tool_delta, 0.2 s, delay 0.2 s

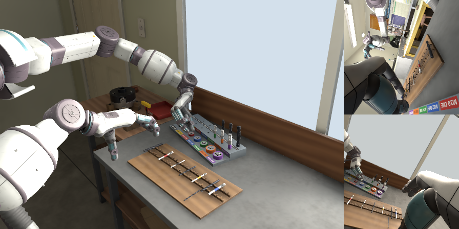R -145 508 857, 27 92 29, 83 -37 42, 119, tips 21 -14 152, 30 130 154, 6 130 154. L 39 694 1277, 37 68 -63, 64 31 71, 6, tips 21 -39 153, 24 -76 155, 9 -55 92. Base. Camera 790, -2 44 90, 100 5 0

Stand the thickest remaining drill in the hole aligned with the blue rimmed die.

R500500500t500500500i500500500m500500500 L531457486524520554501t500500500i500500500m500500500 B500500500
